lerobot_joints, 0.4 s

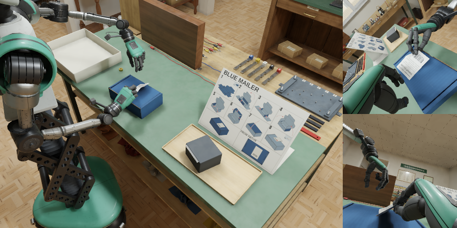R joints -22 -1 -12 97 143 -29 -128, 414 -17 941, 69 59 -42, 55 -4 84, 0, tips 15 37 125, 23 45 124, 6 48 123, -10 43 56, -22 42 51. L joints 59 44 -71 88 93 -57 -46, 484 113 973, 0 0 -100, -20 98 0, 32, tips 15 -23 125, 24 -70 126, 6 -70 125, -10 -40 66, -21 -39 60. Torso joints 400. Base. Camera 92 -1063 1847, 32 63 -71, 89 -46 0
{"right_j1.pos": -22.1, "right_j2.pos": -1.0, "right_j3.pos": -11.8, "right_j4.pos": 97.0, "right_j5.pos": 142.8, "right_j6.pos": -28.6, "right_j7.pos": -128.3, "right_grip.pos": 0, "right_thumb_x.pos": 15.0, "right_thumb_y.pos": 37.2, "right_thumb_z.pos": 124.6, "right_index_x.pos": 23.2, "right_index_y.pos": 45.0, "right_index_z.pos": 123.8, "right_middle_x.pos": 6.2, "right_middle_y.pos": 48.2, "right_middle_z.pos": 122.8, "right_ring_x.pos": -10.0, "right_ring_y.pos": 43.1, "right_ring_z.pos": 56.0, "right_little_x.pos": -21.8, "right_little_y.pos": 41.7, "right_little_z.pos": 50.9, "left_j1.pos": 58.6, "left_j2.pos": 44.2, "left_j3.pos": -71.3, "left_j4.pos": 87.6, "left_j5.pos": 93.5, "left_j6.pos": -56.9, "left_j7.pos": -46.5, "left_grip.pos": 33, "left_thumb_x.pos": 15.2, "left_thumb_y.pos": -23.2, "left_thumb_z.pos": 124.6, "left_index_x.pos": 23.5, "left_index_y.pos": -70.2, "left_index_z.pos": 125.9, "left_middle_x.pos": 6.2, "left_middle_y.pos": -70.3, "left_middle_z.pos": 125.3, "left_ring_x.pos": -10.1, "left_ring_y.pos": -40.1, "left_ring_z.pos": 65.9, "left_little_x.pos": -21.5, "left_little_y.pos": -38.9, "left_little_z.pos": 59.6, "t1.pos": 399.7, "forward.pos": 0.0, "left.pos": 0.0, "turn_left.pos": 0.0}

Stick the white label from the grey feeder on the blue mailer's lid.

{"right_j1.pos": -22.0, "right_j2.pos": -1.2, "right_j3.pos": -12.0, "right_j4.pos": 97.0, "right_j5.pos": 142.6, "right_j6.pos": -28.4, "right_j7.pos": -128.5, "right_grip.pos": 0, "right_thumb_x.pos": 19.0, "right_thumb_y.pos": 46.2, "right_thumb_z.pos": 121.6, "right_index_x.pos": 21.2, "right_index_y.pos": 42.1, "right_index_z.pos": 122.8, "right_middle_x.pos": 5.2, "right_middle_y.pos": 46.2, "right_middle_z.pos": 120.8, "right_ring_x.pos": -10.1, "right_ring_y.pos": 43.3, "right_ring_z.pos": 55.9, "right_little_x.pos": -21.5, "right_little_y.pos": 41.7, "right_little_z.pos": 50.8, "left_j1.pos": 58.4, "left_j2.pos": 44.5, "left_j3.pos": -71.1, "left_j4.pos": 87.5, "left_j5.pos": 93.8, "left_j6.pos": -56.8, "left_j7.pos": -47.0, "left_grip.pos": 33, "left_thumb_x.pos": 15.3, "left_thumb_y.pos": -23.0, "left_thumb_z.pos": 124.6, "left_index_x.pos": 23.5, "left_index_y.pos": -70.3, "left_index_z.pos": 125.9, "left_middle_x.pos": 6.1, "left_middle_y.pos": -70.0, "left_middle_z.pos": 125.8, "left_ring_x.pos": -9.9, "left_ring_y.pos": -40.1, "left_ring_z.pos": 66.3, "left_little_x.pos": -21.2, "left_little_y.pos": -39.0, "left_little_z.pos": 60.0, "t1.pos": 399.7, "forward.pos": 0.6, "left.pos": 3.8, "turn_left.pos": -0.5}
